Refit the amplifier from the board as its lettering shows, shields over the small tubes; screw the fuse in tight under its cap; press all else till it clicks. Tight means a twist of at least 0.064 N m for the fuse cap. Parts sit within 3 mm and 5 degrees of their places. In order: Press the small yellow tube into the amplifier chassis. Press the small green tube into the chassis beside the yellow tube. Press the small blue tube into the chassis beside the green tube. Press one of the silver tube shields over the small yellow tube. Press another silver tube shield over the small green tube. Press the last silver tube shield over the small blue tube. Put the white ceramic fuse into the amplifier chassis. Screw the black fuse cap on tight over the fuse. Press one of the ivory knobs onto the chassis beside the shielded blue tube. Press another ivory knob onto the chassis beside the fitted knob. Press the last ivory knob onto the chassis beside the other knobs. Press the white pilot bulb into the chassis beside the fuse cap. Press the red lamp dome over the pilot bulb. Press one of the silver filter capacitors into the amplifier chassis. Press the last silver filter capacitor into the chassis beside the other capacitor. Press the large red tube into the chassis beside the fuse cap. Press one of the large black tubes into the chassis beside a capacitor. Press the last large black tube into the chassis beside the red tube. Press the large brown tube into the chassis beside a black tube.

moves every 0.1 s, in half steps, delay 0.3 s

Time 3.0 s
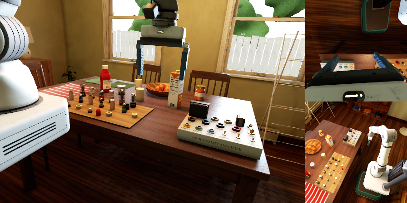C519 R508525376500600500405501531110e436407364

hold
B500500496
B500500485
B500500468
R501500498 B500500450
B500500433
R501500498 B500500418
R501500498 B501499405
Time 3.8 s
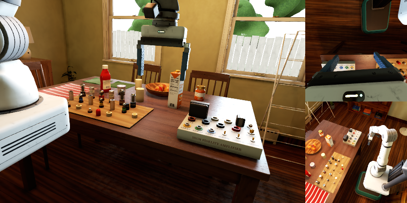C519 R509525372500600500406501535110e437407363

B501500397
B500501393
R497498497 B501500395
B501498406
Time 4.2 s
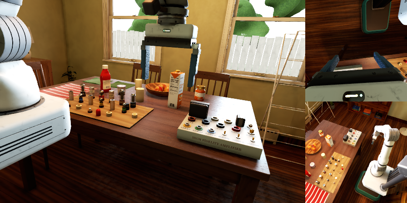C519 R512525355500600500413500549110e440407357

B499501418
B499501432
R496498501 B501498451
B501499469
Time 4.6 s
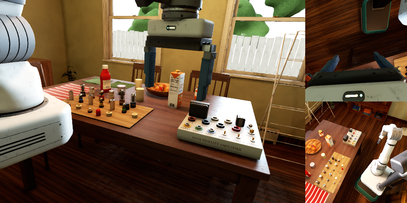C519 R512525333500600500425500566110e441407349

B506500482
B517499489
R507502506 B527499493
B536500497
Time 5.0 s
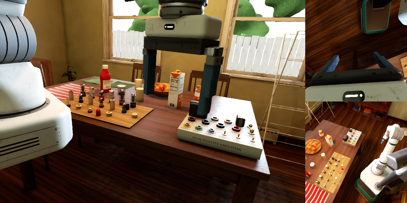C519 R510525323500600500431500573110e443407348

B542500498
R498498499 B545500498
B546500497
R500500500 B543500497
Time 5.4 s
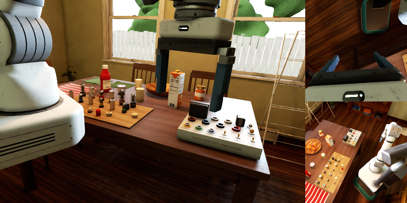C519 R519525331500600500432500574110e454407357

B536500497
B527500498
B516500498
hold
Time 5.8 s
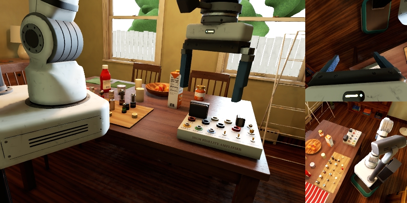C519 R533525344500600499433501574110e466407369

hold
hold
hold
B500500500
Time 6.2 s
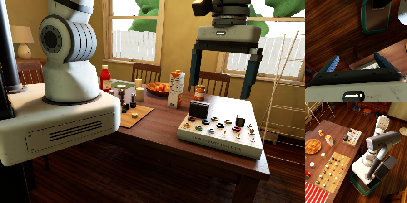C519 R537525347500600499433500574110e469407372

R500506500e500506500
R500518500e500518500
R500532500e500532500
R500544500e502542499
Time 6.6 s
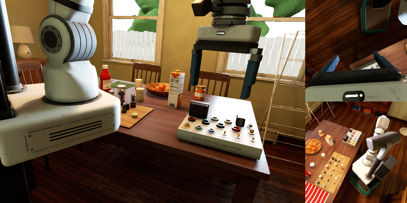C519 R537525347500600500433501574110e470407372

R500554500e507546498
R500550500e504544499
R500542500e500542500
R500538500e498542499
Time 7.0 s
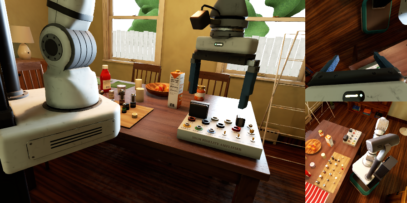C519 R537533347500600500433500574110e470415371

R500540500e498542499
R500542500e500542500
R500540500e500542500
R500542500e500542500
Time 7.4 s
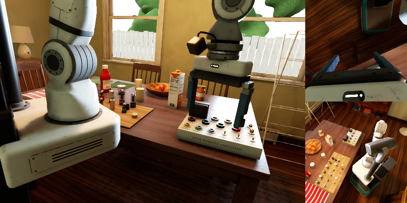C519 R537542347500600500433500574110e470425371

R500542500e500542500
R500540500e500542500
R500530500e493540502
R500518500e491530502
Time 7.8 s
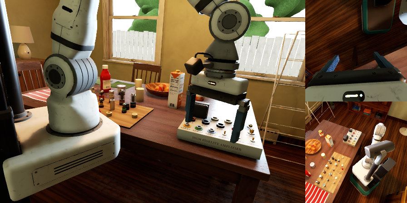C519 R537552347500600500433500574110e471434371

hold
hold
hold
hold
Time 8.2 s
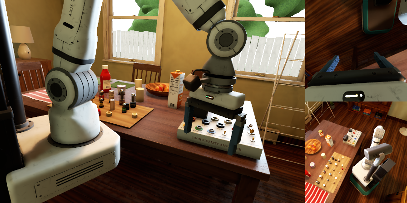C519 R537557347500600500433501574110e469440372

hold
R498496516500500500460
R494492538500500500460
R489490567500498500460
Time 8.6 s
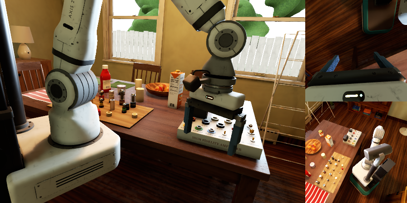C519 R537557347500600500433500574110e469439372

R485492589
R481494605500498500460
R480496610502498501460
R480496610502498501460
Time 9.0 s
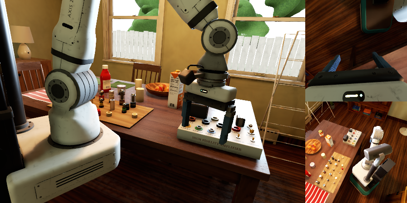C519 R535555360500600499432501573092e465438376

R478496610502498501462
R473498611502498501500
R471500610502498501500
R469498610502496501500
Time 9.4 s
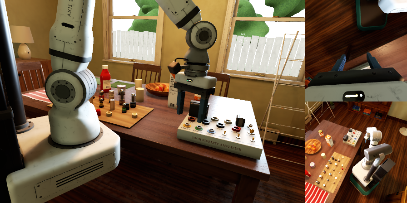C519 R531554383500600499431501572056e459437381

R467498609
R462500608502496501500
R458500605
R454500604502496501500
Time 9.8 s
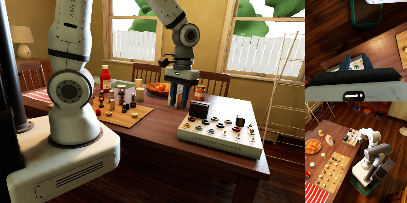C519 R525554407501600499430501571036e456436385

R449500602
R445500599501496502500
R440500596
R437500593502496501500
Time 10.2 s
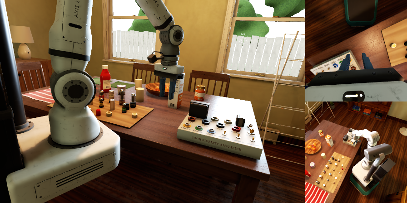C519 R515554429501600499428501569036e455437389

R431500592
R426500586502496501500
R423502583
R418504578501496502500
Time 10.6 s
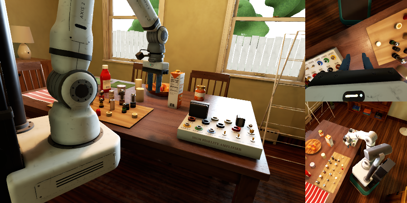C519 R502554449501600499426501567036e454437394

R414504577
R411506572501496502500
R410508569
R407510565502498501500
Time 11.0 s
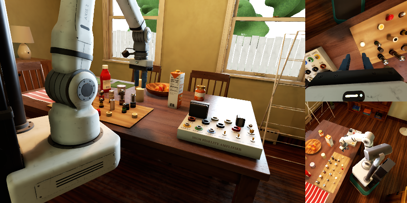C519 R484555466500600499425501566036e453438401

R405512562502498501500
R404518560
R404522558501498502500
R403526555499496502500
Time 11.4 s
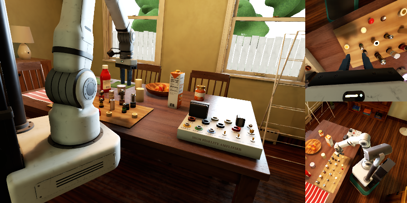C519 R465557480501600500423501564036e449440409

R404532551
R409544549
R418556545
R438566533
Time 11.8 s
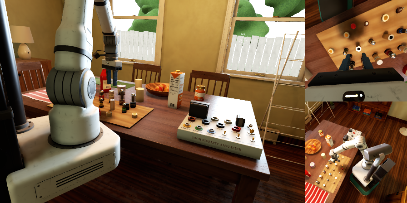C519 R444562491501600499422501563036e443444421

R461568521
R483556510
R495538505502498501500
R499520502
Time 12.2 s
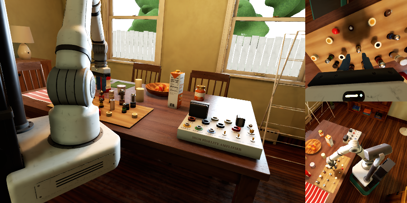C519 R431575498500600499422501563036e438451434

R500506500
hold
hold
hold
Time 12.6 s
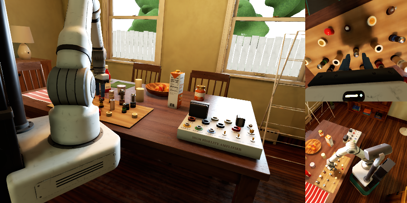C519 R430581499500600500421500562036e437453437

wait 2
R503502503
R505504505
R506508508
R503512505
R502522501
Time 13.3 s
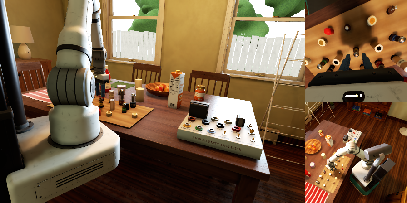C519 R431581500500600500421500562036e437453438

R500532500
R500536500
R500532500
R501522498
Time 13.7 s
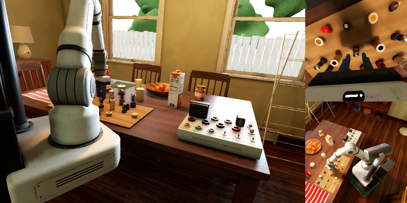C519 R431586500500600500422500562036e437456441

R500512500
R500506500
hold
hold
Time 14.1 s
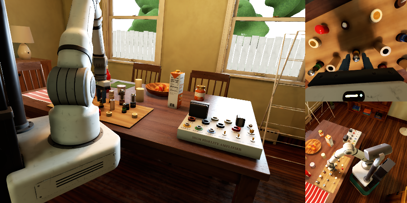C519 R431591500500600500421500562036e437458444

R500498500500500500464
hold
hold
hold
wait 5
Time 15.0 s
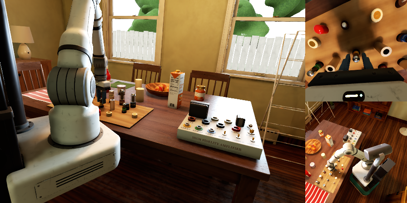C519 R431591500500600500421500562036e437458444

hold
hold
hold
R500482500
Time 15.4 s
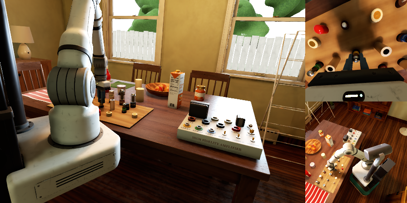C519 R431591500500600500421500562019e437458444

R502460499
R515436489
R532422479
R557426465
R576442454
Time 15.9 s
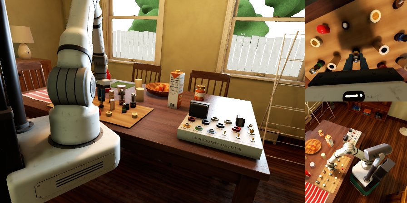C519 R432585500500600500421500562019e438454439

R588460447
R593470444
R594480442
R596486442
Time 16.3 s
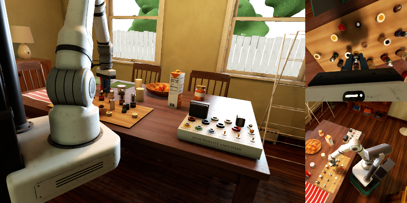C519 R445571492500600500422499562019e445446425

R596490442
R598494441
R598498441
R598498441
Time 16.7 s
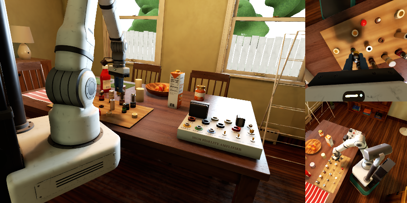C519 R465567479499600500422499562019e452442414

R596500440
R598500441
R598502441
R598502441
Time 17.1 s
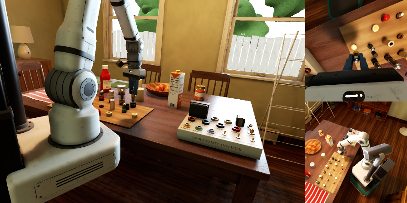C519 R485566467499600500422499562019e458440408

R598502443
R598502443500500500500
R598502441
R598504441
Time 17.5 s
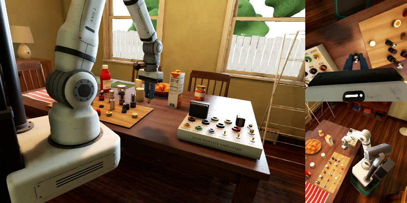C519 R506566454499600500422500562019e465441405

R600504441
R598508443
R586512448
R571516457
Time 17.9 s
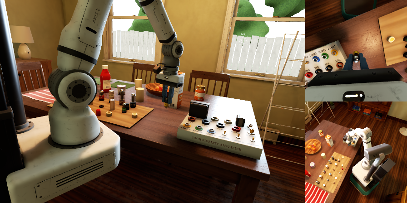C519 R526567441499600500422499562019e474443402

R544522474
R517526490
R502518499
hold
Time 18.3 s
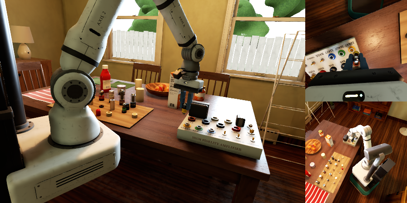C519 R543569431499600500422499562019e484446401

hold
hold
hold
hold
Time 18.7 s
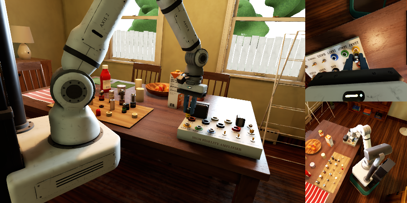C519 R544572430499600500422500562019e485447402

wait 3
R502510501502500499500
R502518501503500497500
R502524501
R500524500
R500520500
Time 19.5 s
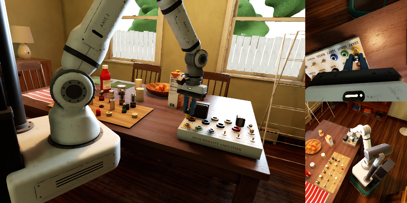C519 R544574430500600501422500562019e486448402

R500516500
R500514500
R500516500
R498518499
